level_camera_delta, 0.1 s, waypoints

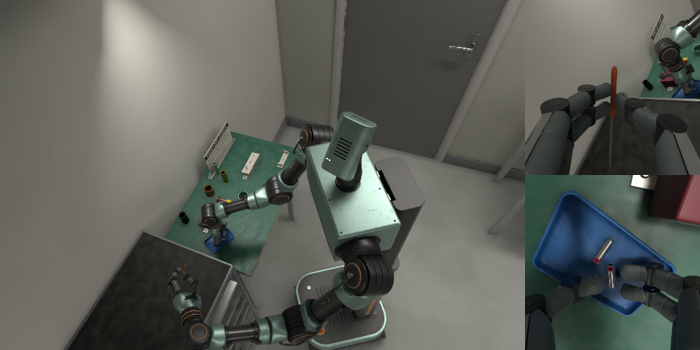R -376 1517 723, 0 100 -1, 19 1 98, 14, tips 0 -16 129, 12 15 130, -12 15 130. L -403 1106 404, -39 22 89, 69 71 13, 0, tips 0 10 145, 12 -8 146, -12 -7 146. Base. Camera 1533, -10 81 57, 99 12 0

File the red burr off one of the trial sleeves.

R500504500501499500501t500500500i500500500m500500500 L500500501500500499501t500485493i500511495m500512495 B500500500
